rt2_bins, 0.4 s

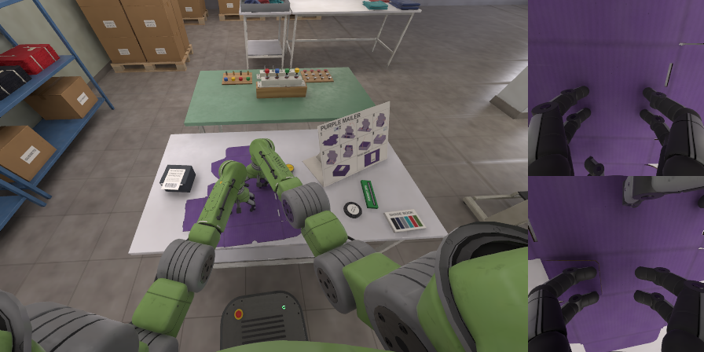R 629 -24 25, 10 16 -98, -2 99 16, 48, tips 19 -32 133, 18 32 130, -18 32 131, -18 -32 130. L 511 45 18, 1 -1 -100, -1 100 -1, 76, tips 19 46 147, 18 -46 147, -18 -47 147, -18 46 146. Base. Head -7 53. Camera 102 -8 777, 60 -7 -80, -12 -99 0

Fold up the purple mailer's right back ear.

0 130 127 127 128 128 128 157 128 128 128 128 128 128 128 128 128 128 128 128 128 128 128 128 128 128 91 128 128 128 128 128 128 128 129 128 128 129 128 128 128 128 128 128
